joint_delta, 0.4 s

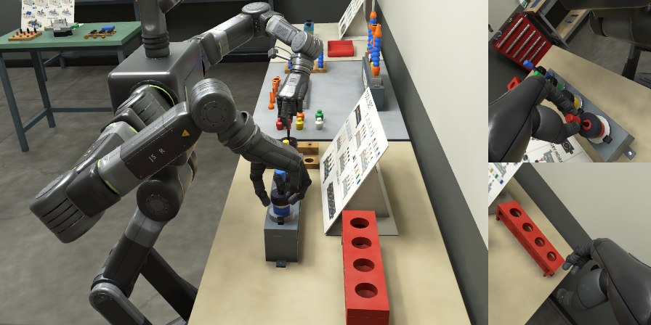R joints 123 100 -91 114 100 -84 -3, 327 -449 343, 0 -1 -100, 94 34 0, 30, tips 15 24 124, 24 70 126, 6 69 125, -10 41 66, -22 39 60. L joints 108 61 -107 121 131 -63 -61, 297 154 232, -3 -2 -100, 35 94 -3, 10, tips 14 -33 125, 20 -55 127, 6 -59 126, -10 -43 56, -22 -42 51. Torso joints 379. Base. Camera 410 -1243 832, -16 87 -46, 99 14 -7

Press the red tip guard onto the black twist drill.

R500500500500500499500501t500499500i500500500m500499500r500500500l500500500 L536502508493530473509526t501512500i502481498m500483499r500501503l500501503 B500500500
